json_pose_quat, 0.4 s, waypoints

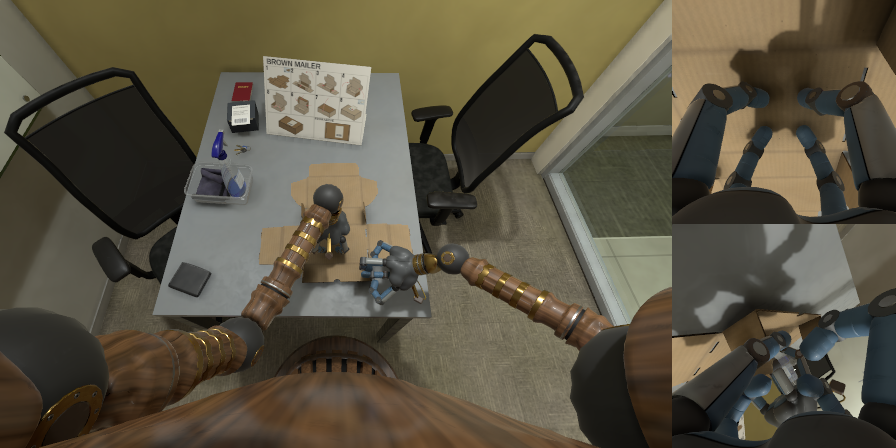R 411 -89 66, 6 76 -64, 5 64 76, 16, tips 0 -1 179, 35 0 132, 0 34 132, -34 0 132. L 542 29 22, 0 0 -100, -72 69 0, 53, tips 0 35 180, 36 -2 179, -1 -37 179, -37 0 180. Base. Head 1 62. Camera 95 -2 1005, 47 1 -88, 2 -100 0
{"right": {"position": [0.411, -0.089, 0.066], "rotation": [0.015, 0.035, 0.906, 0.422], "gripper": 0.016, "thumb": [0.000, -0.001, 0.179], "index": [0.035, 0.000, 0.132], "middle": [0.000, 0.034, 0.132], "ring": [-0.034, 0.000, 0.132]}, "left": {"position": [0.542, 0.029, 0.022], "rotation": [0.001, -0.394, 0.919, 0.001], "gripper": 0.053, "thumb": [0.000, 0.035, 0.180], "index": [0.036, -0.002, 0.179], "middle": [-0.001, -0.037, 0.179], "ring": [-0.037, 0.000, 0.180]}, "base": [0.000, 0.000, 0.000], "head": [0.018, 1.084]}

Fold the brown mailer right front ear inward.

{"right": {"position": [0.464, -0.087, 0.087], "rotation": [0.015, 0.031, 0.906, 0.422], "gripper": 0.014, "thumb": [0.000, 0.001, 0.178], "middle": [0.000, 0.035, 0.133]}, "left": {"position": [0.538, 0.030, 0.010], "rotation": [0.000, -0.391, 0.920, -0.002], "gripper": 0.059, "thumb": [0.000, 0.042, 0.177], "index": [0.042, 0.005, 0.178], "middle": [0.004, -0.037, 0.177], "ring": [-0.038, 0.000, 0.177]}, "head": [0.019, 1.084]}
